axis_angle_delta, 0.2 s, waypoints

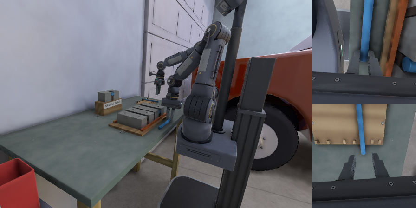R 477 -251 909, 7 0 -100, 9 -100 0, 34. L 239 70 837, 0 13 -99, 100 -1 0, 15. Base. Camera -53 894 1167, 41 -87 -27, -89 -44 7

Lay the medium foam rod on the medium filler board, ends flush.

right position: 0.0 0.0 0.0
left position: 0.0 0.1 4.8; rotation: -0.77 -0.62 -0.14 0.4; gripper: 1.3
base: 0.0 0.1 0.0
